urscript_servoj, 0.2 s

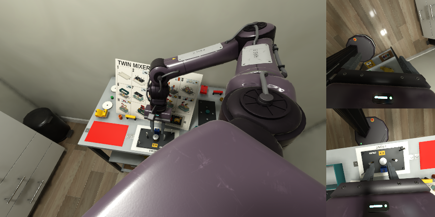R joints 78 72 -102 119 -68 5 11, 319 -240 96, -19 27 -94, 84 55 -1, 36. L joints 108 78 -112 132 -84 0 53, 338 301 193, 0 0 -100, 100 0 0, 110. Torso joints 838. Base. Head -46 56. Camera 104 -51 687, 39 -41 -83, -72 -69 0
servoj([1.3627, 1.2651, -1.7800, 2.0794, -1.1801, 0.0826, 0.1980]) # right
rq_move(171) # right
servoj([1.8819, 1.3618, -1.9513, 2.3023, -1.4742, -0.0081, 0.9271]) # left
rq_move(0) # left
set_torso([0.838])
set_base([0.000, 0.000, 0.0000])
set_head([-0.8071, 0.9689])

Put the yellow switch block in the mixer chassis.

servoj([1.3848, 1.3856, -1.7536, 2.1564, -1.2262, 0.0736, 0.2964]) # right
servoj([1.8818, 1.3602, -1.9512, 2.3013, -1.4741, -0.0077, 0.9277]) # left
set_base([0.000, 0.000, 0.0003])
set_head([-0.8042, 0.9686])
